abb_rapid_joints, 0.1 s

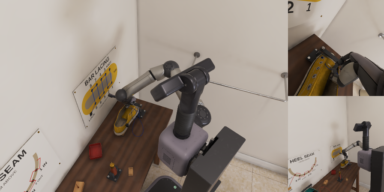R joints 113 24 55 101 88 88 -29, 492 -100 119, 4 10 -99, 19 -98 -9, 0, tips 15 32 91, 16 43 92, 5 38 53, -9 36 47. Torso joints 746. Base. Camera -161 426 1098, 48 -49 -73, -71 -71 0
MoveAbsJ [113.4,24.3,54.6,100.8,88.4,88.2,-29.1], vmax, fine, tool0;
g_MoveTo 0.0;
Set_thumb [14.6,32.4,90.8];
Set_index [16.1,43.2,92.0];
Set_middle [5.2,37.6,52.8];
Set_ring [-8.5,35.8,47.2];
Set_torso [745.9];
Set_base [0.0,0.0,0.0];

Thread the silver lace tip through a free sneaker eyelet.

MoveAbsJ [113.3,24.3,54.4,101.2,87.7,87.7,-28.3], vmax, fine, tool0;
Set_thumb [16.7,46.1,81.3];
Set_index [19.5,30.0,81.6];
Set_middle [5.2,37.6,52.7];
Set_ring [-8.5,35.8,47.1];
Set_base [-0.2,-0.1,0.0];
